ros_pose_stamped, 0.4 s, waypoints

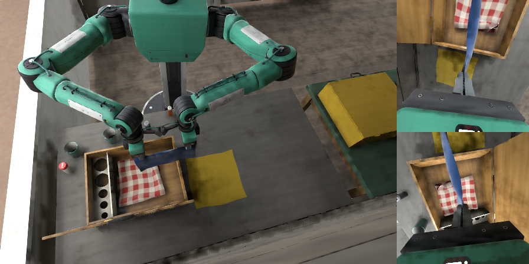R 656 -126 250, 21 4 -98, 96 17 22, 2. L 620 58 250, 20 4 -98, -96 -17 -21, 2. Base. Camera 990 28 1092, -45 8 -89, 7 100 6
right_pose: {position: {x: 0.6563, y: -0.1256, z: 0.2500}, orientation: {x: 0.638, y: 0.762, z: 0.084, w: 0.068}}
right_gripper: {position: 0.0020}
left_pose: {position: {x: 0.6197, y: 0.0581, z: 0.2502}, orientation: {x: -0.763, y: 0.638, z: -0.066, w: 0.082}}
left_gripper: {position: 0.0020}
base: {forward: 0.0000, left: 0.0000, turn_left: 0.000}

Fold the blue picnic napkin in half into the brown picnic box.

right_pose: {position: {x: 0.7380, y: -0.1846, z: 0.2478}, orientation: {x: 0.634, y: 0.758, z: 0.120, w: 0.095}}
right_gripper: {position: 0.0030}
left_pose: {position: {x: 0.7021, y: -0.0024, z: 0.2471}, orientation: {x: -0.761, y: 0.630, z: -0.096, w: 0.117}}
left_gripper: {position: 0.0030}
base: {forward: 0.0000, left: -0.0001, turn_left: 0.000}
